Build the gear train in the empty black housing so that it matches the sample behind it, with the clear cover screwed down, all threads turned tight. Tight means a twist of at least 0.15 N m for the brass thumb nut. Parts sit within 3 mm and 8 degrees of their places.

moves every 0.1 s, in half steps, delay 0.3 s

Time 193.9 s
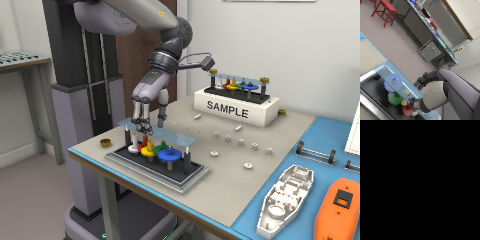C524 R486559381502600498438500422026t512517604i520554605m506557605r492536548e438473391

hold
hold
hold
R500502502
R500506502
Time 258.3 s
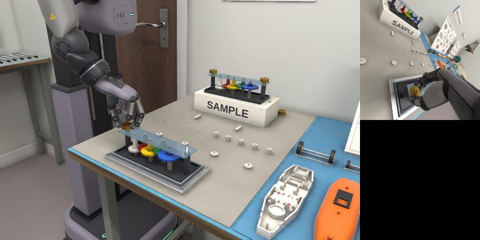C524 R469563395501600500599499488018t512523604i520554605m506554605r491536547e430448401

R498500498498632502500
R498500498498634502500t504517495r500501500
R498500498498636502500
R498500500498630502500
R500500502498622500500
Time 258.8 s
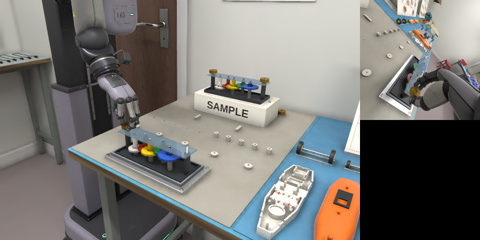C524 R470563394500600501561501421018t511523604i520553605m506554605r491536547e451446410

R502500500498614498500e549508552
R502500500498616498500e507512497
R500500500500624498500
R498500502502632500500
R499502504502636500500
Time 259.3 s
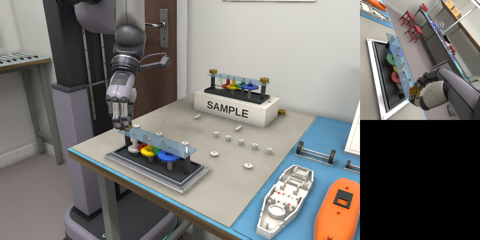C524 R469563394499600500474500403018t513523604i520554605m506553605r491537547e469446426

R499502504502636500500
R497500504502634500500
R498500502502620500500
R498500502502598500500
R498498502502564500500e482518476
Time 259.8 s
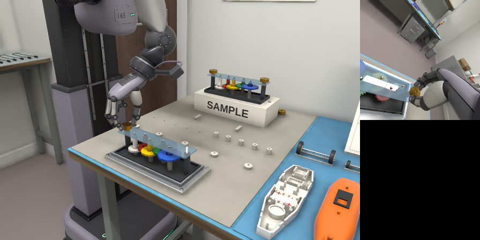C524 R469563394500600499407500462018t511523604i520554605m506554605r491537547e464451415

hold
Rt505517495m499491496
hold
hold
Rt504513496i499496499m500494497
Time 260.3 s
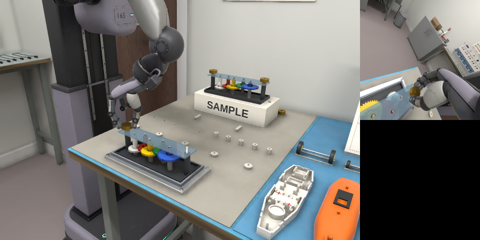C524 R469563394501600501403500525018t510523604i520553605m506554605r491537547e458456406

Rt501505499i500499500m500498499e495502495
Rt500499500i500501500m500501500
Rt500498500i500502500m500502500e491502492
Rt500497500i500504500m500503500
Rt500497500i500504500m500504500
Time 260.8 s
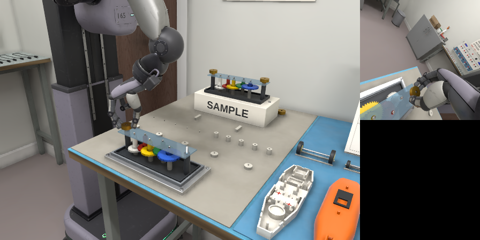C524 R469563394500600501403500526019t511522604i520554605m505554605r491537547e458456406

Rt501497500
Rt501498500m500503500
Rt501499500i500501500r500499504
Rt501500500i500502500r501497505e497504495
R502498502498496500500t501500500r500499505
R502498502498476500500r500499504
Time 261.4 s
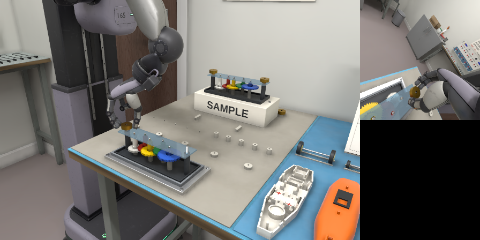C524 R469563394500600501403500526028t511518604i520558605m505559605r491537547e457457405

R502498502500448500500t501500500r500499504
R502498502500416500500
R502498502500392500500
R502498502498378500500r500500501
R502498502498374500500
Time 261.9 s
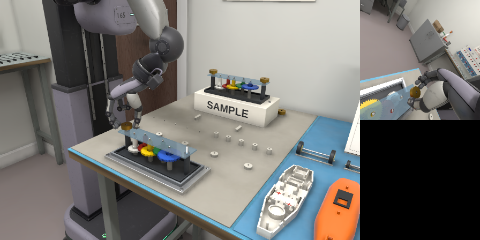C524 R469563394501600500401500514030t512518604i520560605m505560605r491534553e457456406

R501498504500386502500
R501498504500406502500
R501498504500440500500
hold
hold
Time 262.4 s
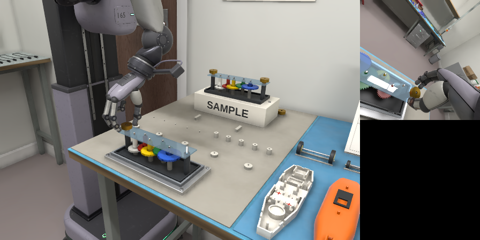C524 R469563394500600500423500437030t512518604i520560605m505560605r491534555e463449415

R500498502500498500500t500504500i500497500m500496500
Rt500505500i500496500
Rm500495500
Rt500504500i500496500m500495500
Rt500499500i500497500m500495500
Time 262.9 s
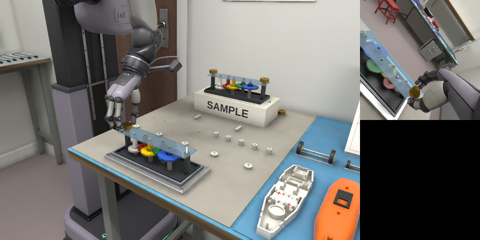C524 R469563394500600500442500419029t512518604i520560605m505560605r491534556e465447419

Ri500496500m500501500
Rm500501500
Ri500496501
Rt500504499i499500500m500497499
Rt501509498i499498499m500495498r500500498
hold
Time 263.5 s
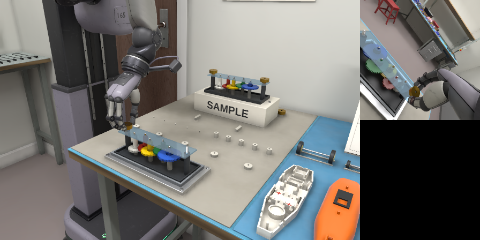C524 R469563394500600500442500419022t512520604i520554605m505556605r491534556e465447419

Ri500497499m500496499r500500497
R500498500t501509498i500496498m500495498
Rt501511497i499495498m500494498r500500498
R500500500500504500500t501511498r500500498
R500500502500518500500i499496499r500500498
R500498502500538500500r500500498
R500498502500562500500
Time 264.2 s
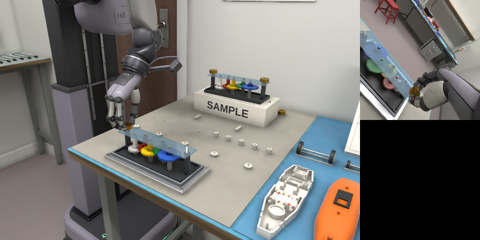C524 R469563394500600500442500419018t513522604i520553604m506554605r491534552e465447419

R500500502500580500500t502511497r500501498
R497500504500590500500
R497500504500594500500
R499500504500594500500t505513497m499492497r500501498
R499498504502592500500t507515496i499496499m499491497e480528466
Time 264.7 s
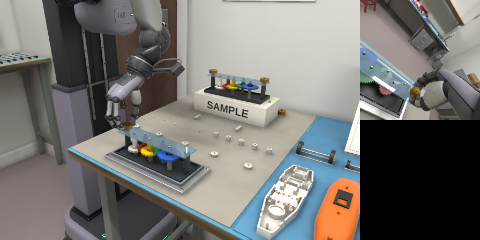C524 R469563394500600500420500440018t510522604i520552604m506555605r491534550e463450415

R499498504502582500500t508516495i499495499m499490496
R500498502500568500500i499493498r500501499
R500500500500544500500t509515496
hold
hold
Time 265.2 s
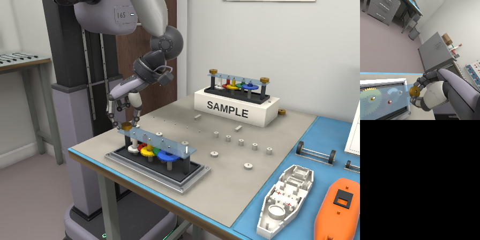C524 R469563394500600500400500502017t508524604i520553605m505553605r491535547e458455407

hold
Rt511515496i498493498
hold
Rt506508499i499497499m500496499
Rt499500500i501500500m500499500
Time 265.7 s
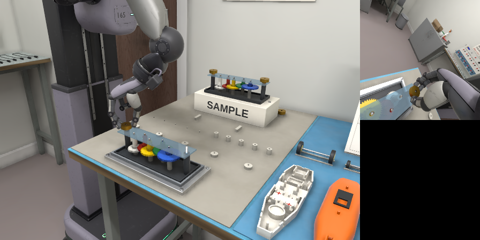C524 R469563395500600500402500520016t508524604i521553605m505553605r491536547e456457405

R500498500t500499500i500502500m500502500
Rt501498500i500503500m500503500
Rt502497500i500504500m500504500
Rt502496500i500504500m500504500
hold
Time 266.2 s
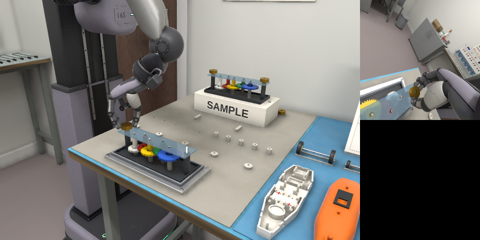C524 R469563394500600500402500521020t506522604i521554605m505554605r491536547e456457405

Ri500502500m500502500
Rt502500500i500502500m500502500r500499504
Rt503500500r500497505
Rt503500500i499502500r500498506
R502498502t503500500r500499505
R502498502500490500500r500500504
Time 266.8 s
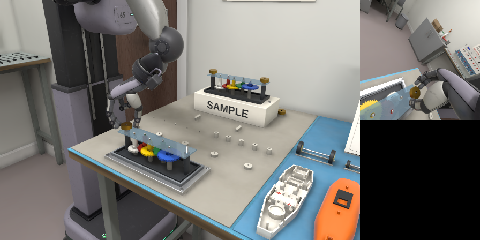C524 R469563394500600500402500521028t508518604i521559605m505559605r491536547e456457405

R502498502500472500500
R502498502500446500500
R502498502498422500500
R500498502498414500500
R500498502500420500500e525476538
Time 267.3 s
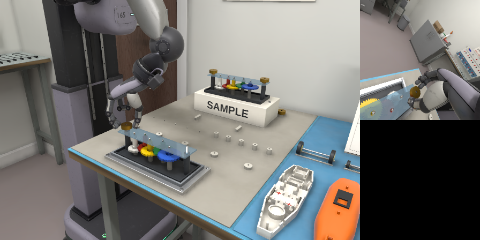C524 R469563394500600501401500515030t512518604i520561605m505560605r491534555e457456405

R502498502500440500500
hold
hold
R500498502500496500500
Rt500504500i500496500m500495500
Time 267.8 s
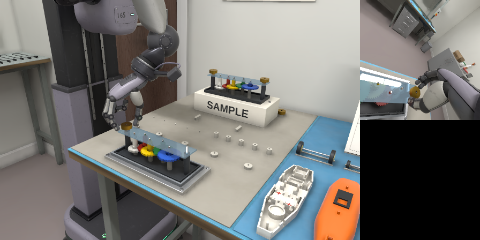C524 R469563394500600501407500462030t512518604i520561605m505560605r491534555e461452412

hold
hold
Rt500503500i500496500m500495500
R500500502i500496500m500495500
Rt500498500m500501500
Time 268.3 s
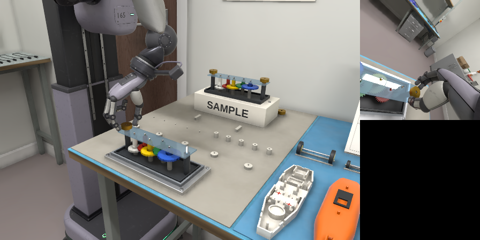C524 R469563394500600500410501456024t512520604i520558605m505557605r491534555e462451413

Ri500496500m500501499
Ri500496500
Ri500501500m500499500
Rt501506499i500499499m500497499
Rt501508499i499498499m500496499r500500497
hold
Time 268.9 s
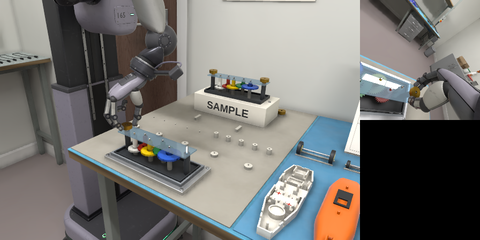C524 R469563394500600501410501457022t512520604i520553605m505556605r491534555e462451413

Rt501508499i499497499m500496499
Rt501509498i499496499m499495498r500500498
Rt501510498r500500498
Rt501511497i500494499m499493498r500500498
R500500502500508502500r500500498
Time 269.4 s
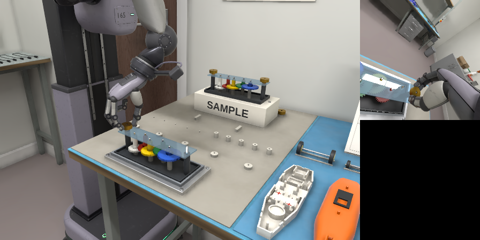C524 R469563394500600501410501457018t513522604i519552605m505554605r491534552e462451413

R499500504500520502500t501512497m500493498r500501498
R499500504500536500500i499495498r500501498
R500498502500550500500t501513497r500501498
R500498502500556500500t502515496i498494498m500492497
R499500504500554500500t504516495m500491496r500501499
R499500504500540500500r500501499
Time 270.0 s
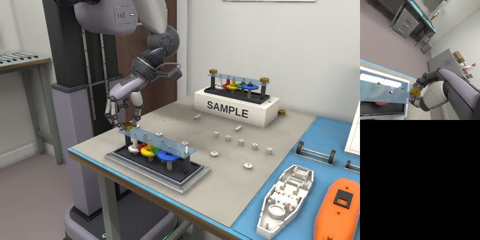C524 R469563394500600500405500469017t511522604i520551605m505554605r491535549e461452412

R499498504500524500500t507516495m499490496
Rt508516496
hold
Rt509516496m499489496
hold
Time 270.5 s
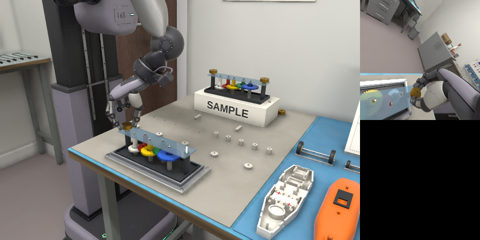C524 R469563394500600500400500498017t508523603i520550605m506555605r491536547e458455407

Rt507513497i499496499m499492497
Rt502504499i500499499m500497499
Rt500499500i500501500m500501500
Rt500498500i500502500m500502500
Rt500497500i500504500m500503500
Rt500496500i500504500m500504500
Rt503492500i500512500m500508500r500499504
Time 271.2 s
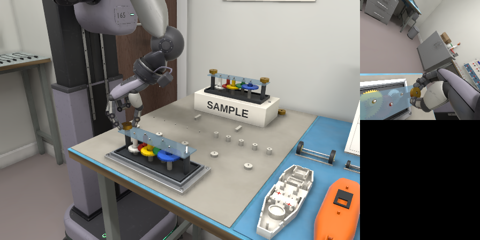C524 R469563394500600500400500498019t508521604i520551605m505556605r491536547e458455407

Rt504495501r500498505
Rr500498507
hold
R502496502t502500500r500500503
R503480505498498500500r500500502
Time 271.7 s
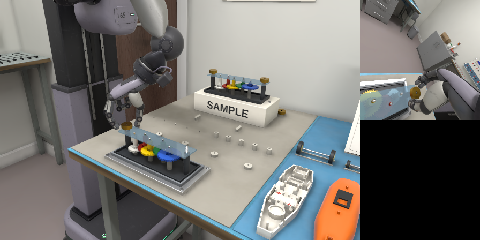C524 R469563394500600501400500499035t510514604i520562605m505563605r491535550e458455407

R512464511498490500500t501503500i500497501m500497500
R538456524498470500500t501507499i499498500m500497499
R566456539498450502500t500502500i500498500m500498500
R592464553498432502500t500506499i500497499m500497499e552476565
R606470561495420503500t500498500i500499500m500500501
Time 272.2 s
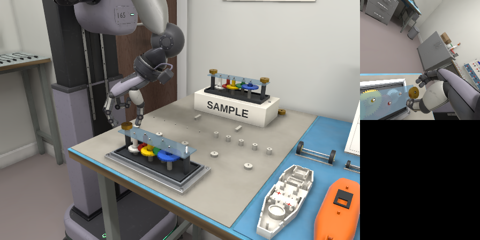C524 R470561394500600500400500497037t513514604i520564605m505565605r491534555e458453408

R611476567495414503500
R613476567495414503500m500501500
R613478567497414504500
R613478567497414504500
R611478567497412504500
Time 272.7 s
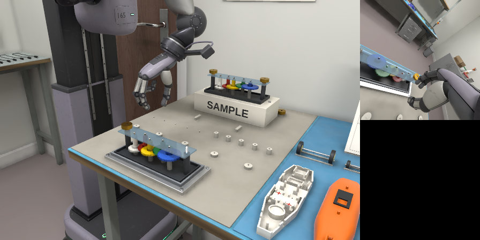C524 R487554404499600498412498452031t513518604i520561605m505562606r491534555e467449421

R611478567497414504500e529498561
R611478567497414504500e525500558
R613478567497414506500e521508537
R613478567497412506500e517514518
R614478565497414506500e515518509
